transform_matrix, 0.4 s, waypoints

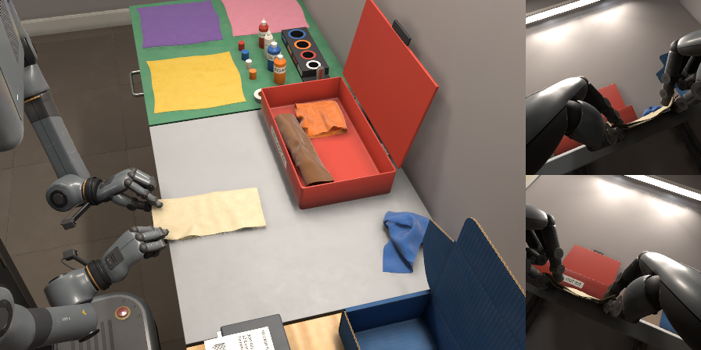R 305 -76 11, 84 34 -43, 47 -2 89, 0, tips 16 37 124, 24 53 126, 6 44 75, -13 40 66. L 307 28 10, 80 -41 -44, -47 2 -88, 0, tips 17 -35 124, 24 -51 125, 6 -44 74, -13 -41 66. Base. Camera 300 -844 971, 20 67 -72, 96 -28 1
right matrix: -0.290 0.465 0.837 0.305 0.941 -0.021 0.337 -0.076 0.174 0.885 -0.432 0.011; gripper: 0.000; thumb: 0.016 0.037 0.124; index: 0.024 0.053 0.126; middle: 0.006 0.044 0.075; ring: -0.013 0.040 0.066
left matrix: -0.369 -0.471 0.801 0.307 -0.912 0.017 -0.410 0.028 0.179 -0.882 -0.436 0.010; gripper: 0.000; thumb: 0.017 -0.035 0.124; index: 0.024 -0.051 0.125; middle: 0.006 -0.044 0.074; ring: -0.013 -0.041 0.066
base: 0.000 0.000 0.000

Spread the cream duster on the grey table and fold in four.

right matrix: -0.290 0.465 0.836 0.302 0.941 -0.020 0.337 -0.076 0.174 0.885 -0.432 0.007; thumb: 0.018 0.051 0.121; index: 0.023 0.041 0.122; middle: 0.006 0.044 0.073; ring: -0.013 0.040 0.064
left matrix: -0.369 -0.471 0.801 0.305 -0.912 0.017 -0.410 0.028 0.179 -0.882 -0.436 0.006; thumb: 0.017 -0.043 0.123; index: 0.024 -0.050 0.125; ring: -0.013 -0.041 0.067
